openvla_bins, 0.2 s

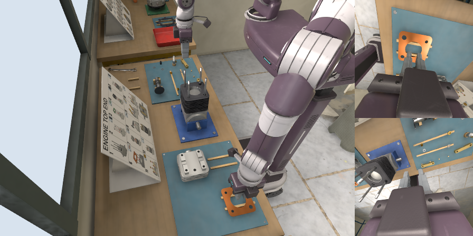R 33 -282 962, 3 67 74, -8 -74 67, 25. L 211 254 740, 2 66 75, -98 17 -12, 14. Base. Camera 787, -2 -66 -75

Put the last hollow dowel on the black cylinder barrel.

114 119 162 128 128 126 68 128 128 128 128 128 128 37 128 128 128
